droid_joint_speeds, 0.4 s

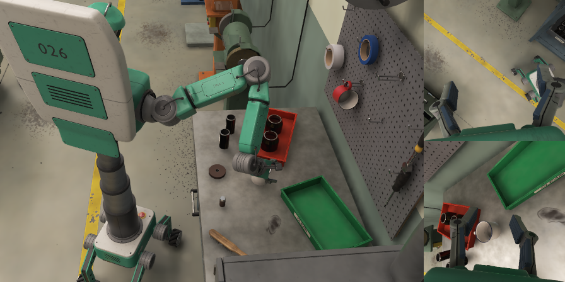R joints 129 49 -89 130 -60 89 -89, 57 -731 233, 56 -48 -67, -77 -1 -64, 56. L joints 166 -6 -25 143 79 -28 69, 371 352 332, 41 -14 -90, -30 -95 1, 116. Torso joints 460. Base. Camera -1051 -792 1494, 67 20 -71, 31 -95 2

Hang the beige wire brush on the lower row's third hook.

[-0.24, 0.29, 0.08, 0.22, 0.15, -0.18, -0.37, 0.52, 0.00, 0.00, 0.00, 0.00, 0.00, 0.00, 0.00, 0.00, 0.000, 0.000, 0.000, 0.000]
